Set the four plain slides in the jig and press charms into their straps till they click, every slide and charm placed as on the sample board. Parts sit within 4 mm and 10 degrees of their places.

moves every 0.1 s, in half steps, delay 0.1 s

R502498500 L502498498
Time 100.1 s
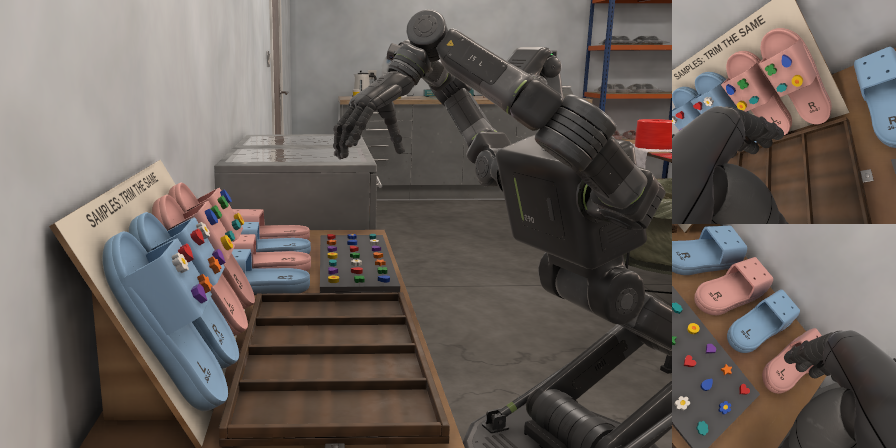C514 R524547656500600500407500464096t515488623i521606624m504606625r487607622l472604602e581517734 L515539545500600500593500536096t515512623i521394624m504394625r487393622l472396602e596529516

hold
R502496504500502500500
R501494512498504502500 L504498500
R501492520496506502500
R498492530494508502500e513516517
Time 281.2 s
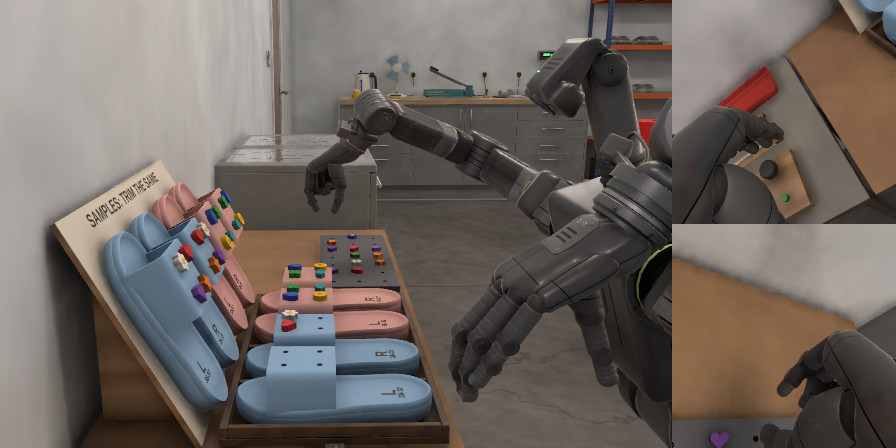C514 R494574587500600499410501544016t515525624i515568625m506544574r490540566l478539560e580552613 L541563374500600500600500502096t515512623i521394624m504394625r487393622l472396602e613568342

R508522611
R508530607
R508538605502498502500
R509548599
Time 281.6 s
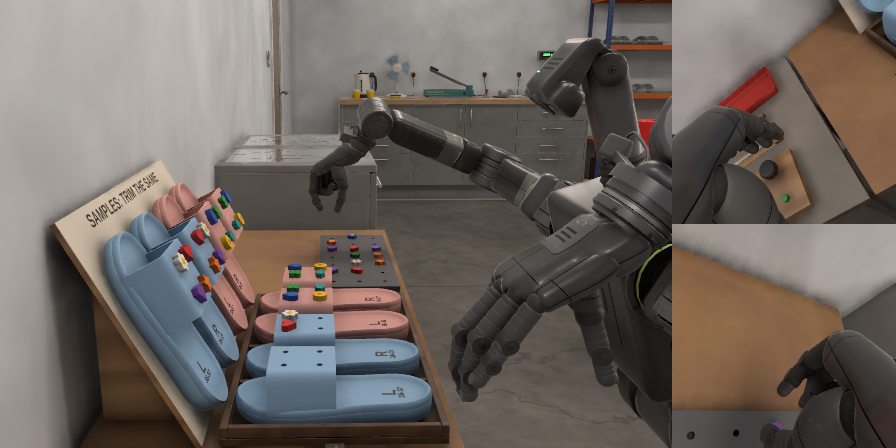C514 R495579611500600499410501544016t515525624i515568625m506544574r490540566l478539560e588559616 L541563374500600500600500502096t515512623i521394624m504394625r487393622l472396602e613568342

R507556595
R507562591500500500500
R508562585
R507560567
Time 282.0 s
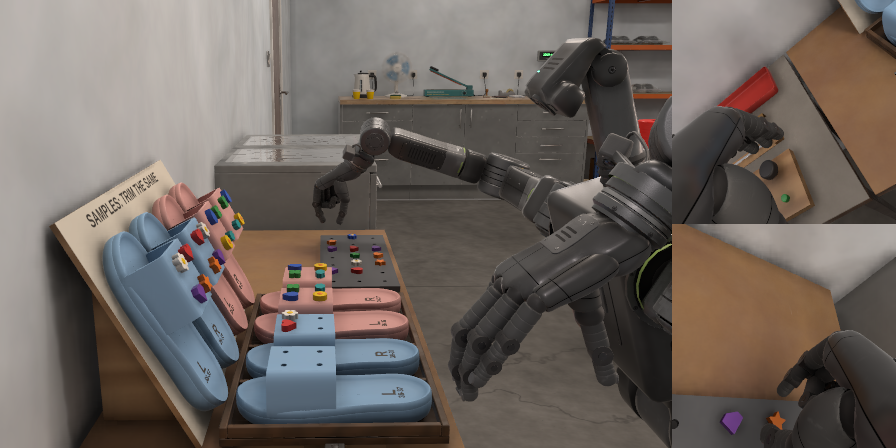C514 R496592631501600499410501543016t515525624i515568625m506544574r490540566l478539560e594564617 L541563374500600500600500502096t515512623i521394624m504394625r487393622l472396602e613568342

R505556542
R503548518
R502540506
R500520498
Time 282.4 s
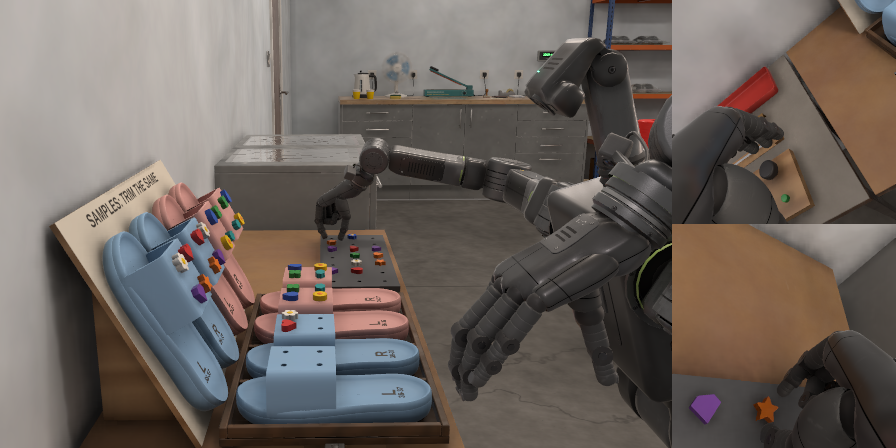C514 R497604639500600499410501543016t515525624i515568625m506544574r490540566l478539560e596566617 L541563374500600500600500502096t515512623i521394624m504394625r487393622l472396602e613568342

hold
R502500498500498500500
hold
hold
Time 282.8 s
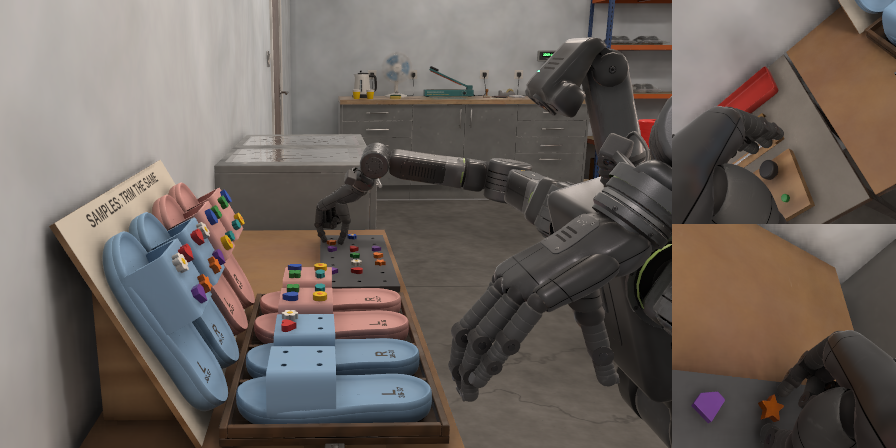C514 R497605639500600500409500542016t515525624i515568625m506544574r490540566l478539560e596566617 L541563374500600500600500502096t515512623i521394624m504394625r487393622l472396602e613568342

Rt500502500i500498500
Rt500508500i500492500
Rt500504500i500495500
Rt501505499i501494499m500500499r500500499l501500499
Rt500507498i501492498m500500497r500500497l501500497
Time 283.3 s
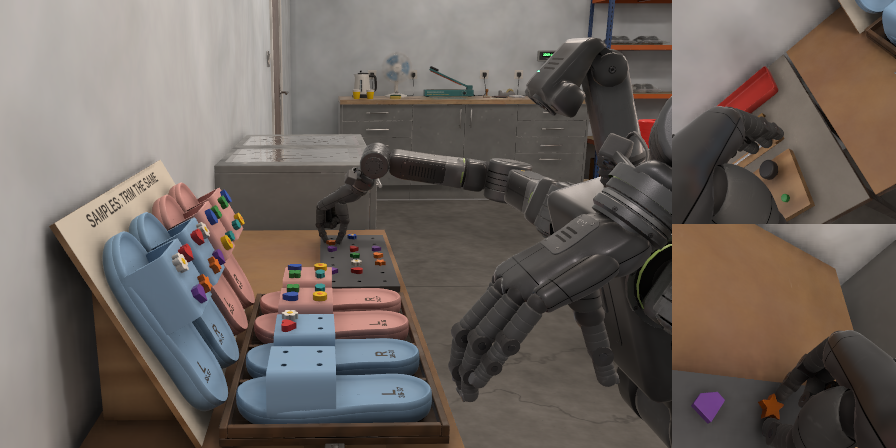C514 R497605639499600500409500542008t515530624i515564626m506543574r490540566l478539560e596566617 L541563374500600500600500502096t515512623i521394624m504394625r487393622l472396602e613568342

hold
R502500498t500506499m500500497r500500497
Rm500500497r500500497l500500498
Rm500500497l500500498
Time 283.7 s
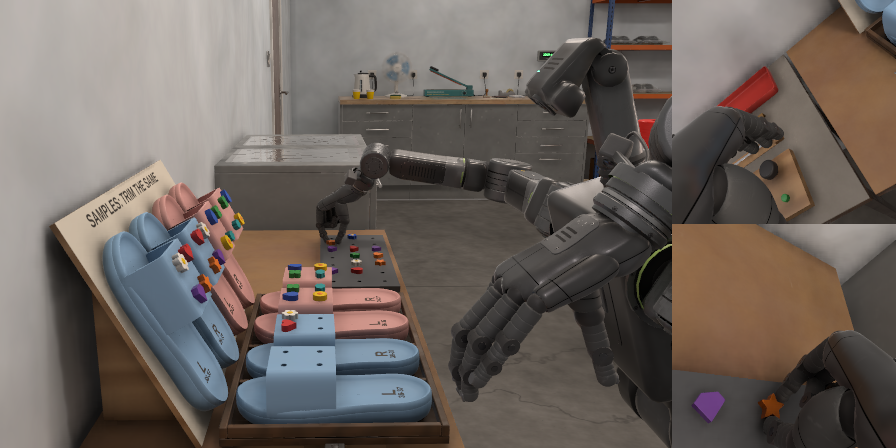C514 R497605639500600500409500542006t515532624i515562625m506544571r490540563l479539557e596566617 L541563374500600500600500502096t515512623i521394624m504394625r487393622l472396602e613568342

Rm500500497r500500497l500500498
Rt501506498i501493498m500500497r500500497l500501498
R502498498
R502488498t501505499i501494499m500500497r500501498l500501498
R502474498i501495499
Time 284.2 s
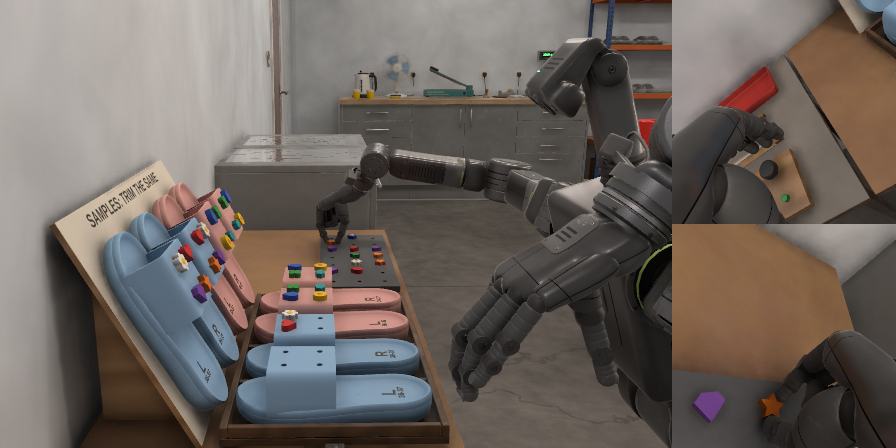C514 R497605639500600500409500542006t515532624i515562625m506544567r490540559l478540554e596566617 L541563374500600500600500502096t515512623i521394624m504394625r487393622l472396602e613568342

R499454488t500503500i500497499m500501500r500502500
R500442472m500500502r500501501l501500501
R500438442r500500502
R500438418500498500500
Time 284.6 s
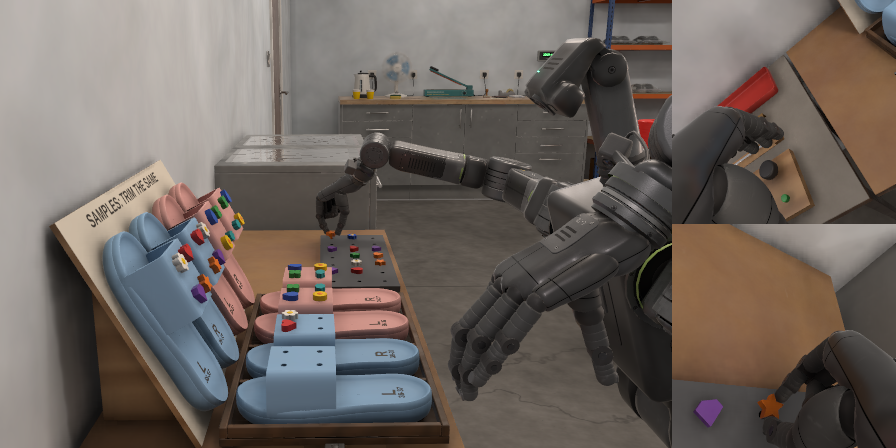C514 R497598636500600499409500542007t515531624i515562625m506544566r490542558l478541553e596565617 L541563374500600500600500502096t515512623i521394624m504394625r487393622l472396602e613568342

R499440402500496500500
R499444398
R498450392500496498500
R498460392
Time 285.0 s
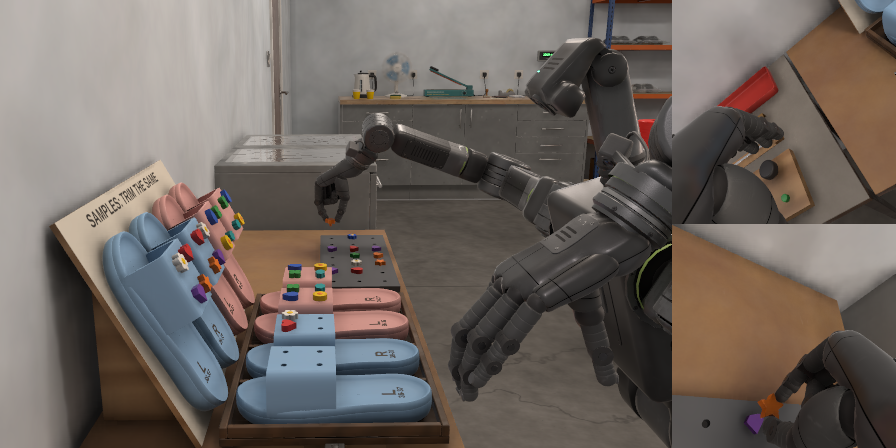C514 R497586617499600500409499541006t515532624i515562625m506544567r490541560l479541554e593564617 L541563374500600500600500502096t515512623i521394624m504394625r487393622l472396602e613568342

R498468388
R500476388498496500500t501505499i501495499e465476489
R500484386e463472487
R500488388500496500500e459468483
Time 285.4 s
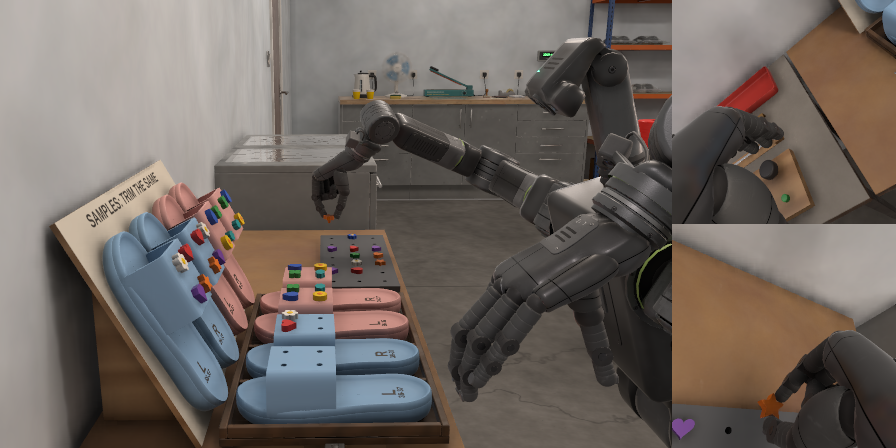C514 R496579594500600500408500538006t515532624i515562625m506544567r490541560l479541554e586560615 L541563374500600500600500502096t515512623i521394624m504394625r487393622l472396602e613567342

R498494388
R498494384500496500500
R498496384498496500500
R500498386498496500500
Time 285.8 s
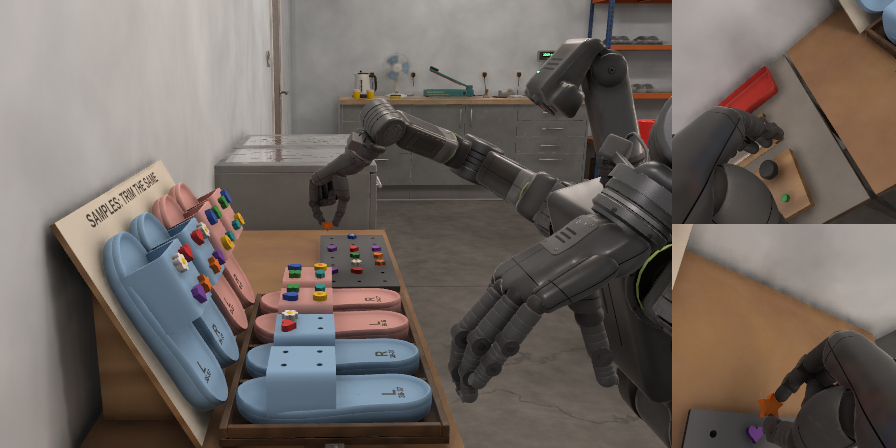C514 R496578569500600501407500536006t516532624i516562625m506544567r490541560l479541554e576553611 L540563374500600500600500502096t515512623i521394624m504394625r487393622l472396602e613568342

R500498386e433464459
R500498388500498500500e430460449
R500498386500496500500e428458439
R500498386e430464437
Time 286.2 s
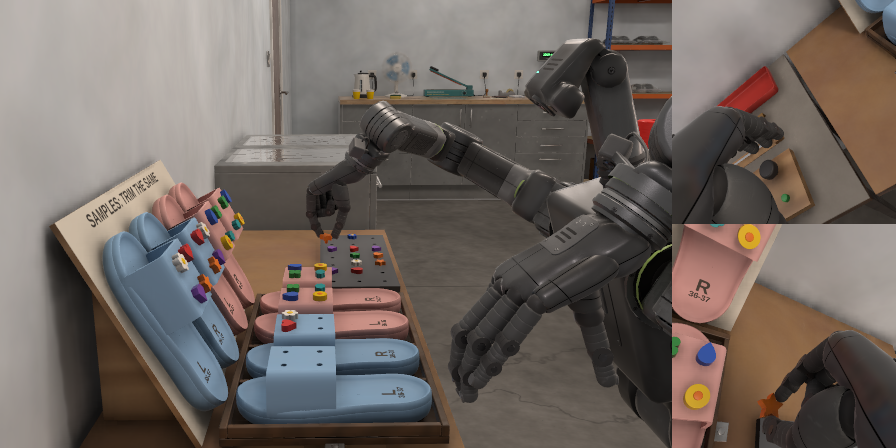C514 R496578545500600500406500535006t516532624i516562625m506544567r490541560l479541554e561545602 L541563374500600500600500502096t515512623i521394624m504394625r487393622l472396602e613568342

R498500386498496500500e429466425
R498498388t500504499i500496499e436468421
R500502390498496500500i500495499e440472415
R500502386i500496499
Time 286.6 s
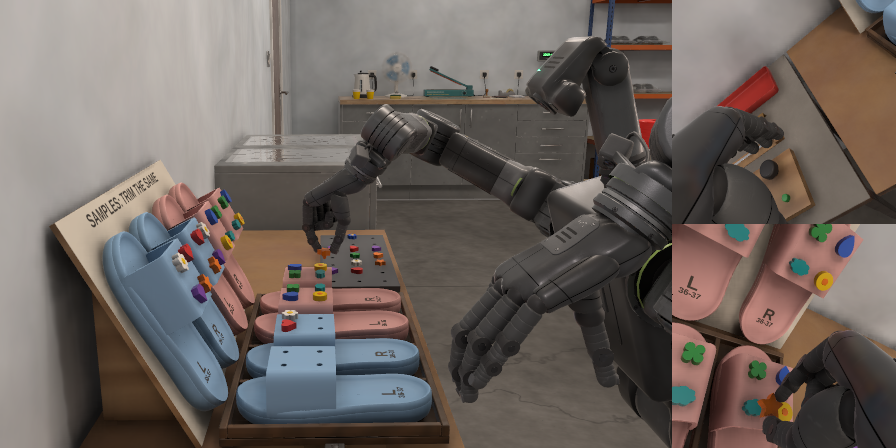C514 R495578521500600500405500532006t515532624i516562625m506544567r490541560l479541554e547538587 L541563374500600500600500502096t515512623i521394624m504394625r487393622l472396602e613567342

R500500388500496500500i501495499
R500504388i501496499
R500504388e459488399
R500506388498496502500e467490397
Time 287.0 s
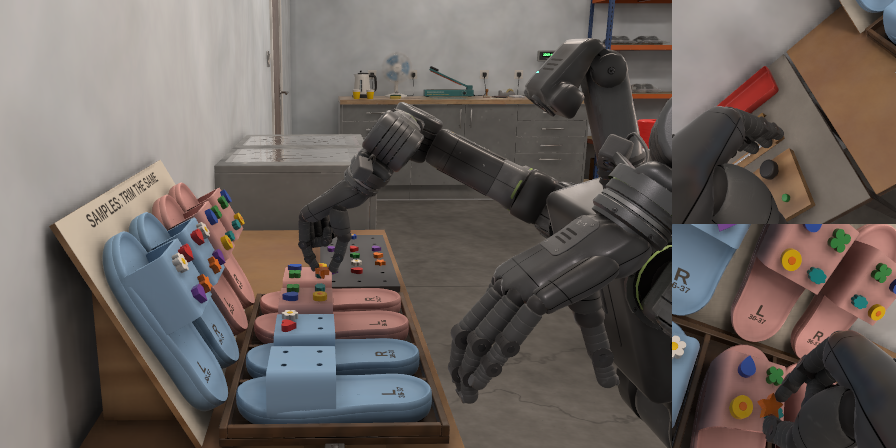C514 R495579496501600500405500530006t515532624i516562625m506544567r490541560l479541554e535534567 L541563373500600500600500502096t515512623i521394624m504394625r487393622l472396602e612568342

R500508392e475492398
R499510402
R499504426500498500500
R502502452
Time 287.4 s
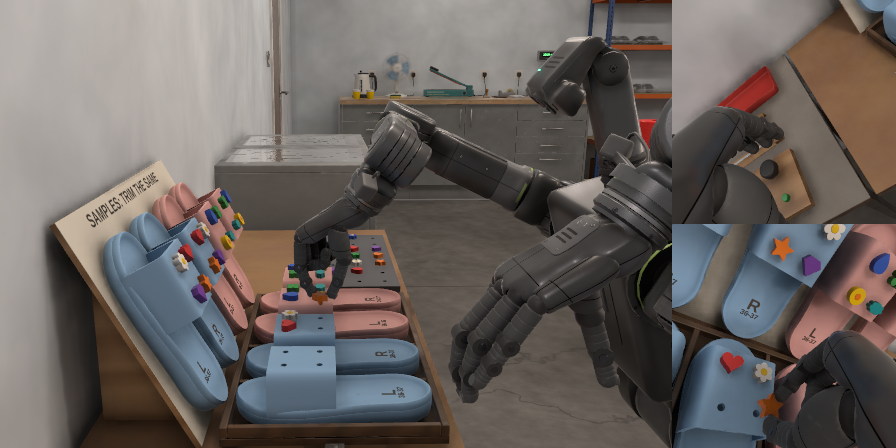C514 R495581473500600500404500528006t515532624i516562625m506544567r490541560l479541554e530532545 L541563373500600500600500502096t515512623i521394624m504394625r487393622l472396602e613567342

R502500478
hold
hold
hold
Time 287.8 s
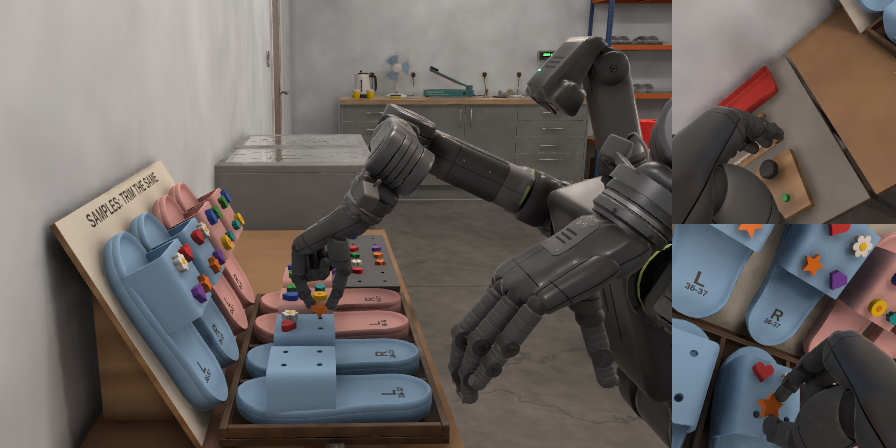C514 R495581466501600500404500528006t515532624i516562625m506544567r490541560l479541554e529533539 L541563374500600500600500502096t515512623i521394624m504394625r487393622l472396602e613567342

R502508502
R504516504498502502500
R504520504
R502518504500502500500
